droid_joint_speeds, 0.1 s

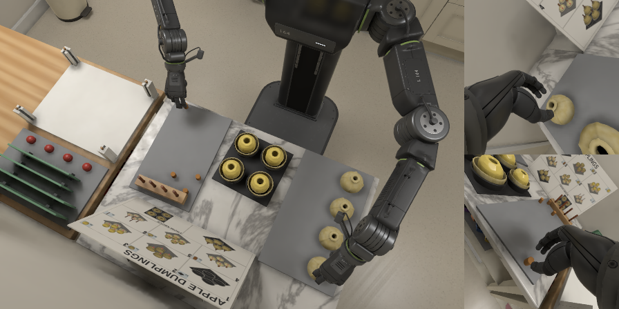R joints 108 92 -124 133 60 -46 31, 404 -302 63, 0 0 -100, 94 35 0, 24, tips 13 21 105, 20 58 105, 5 57 105, -9 33 55, -18 33 50. L joints 81 37 -79 47 89 -52 -13, 711 306 85, 0 0 -100, -94 34 0, 33, tips 12 -16 105, 20 -62 105, 5 -62 105, -8 -34 56, -18 -33 51. Torso joints 653. Base. Camera 839 145 1017, -31 -20 -93, -44 90 -5

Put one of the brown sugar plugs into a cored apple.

[-0.17, -0.09, -0.12, -0.08, -0.28, 0.21, 0.18, 0.71, 0.000, 0.000, 0.000, 0.000, 0.000, 0.000, 0.000, 0.000, 0.000, 0.000, 0.000, 0.000, 0.000, 0.000, 0.000, 0.00, 0.00, 0.00, -0.01, 0.00, 0.00, 0.00, 0.59, 0.000, 0.000, 0.000, 0.000, 0.000, 0.000, 0.000, 0.000, 0.000, 0.000, 0.000, 0.000, 0.000, 0.000, 0.000, 0.000, 0.000, 0.000, 0.00]
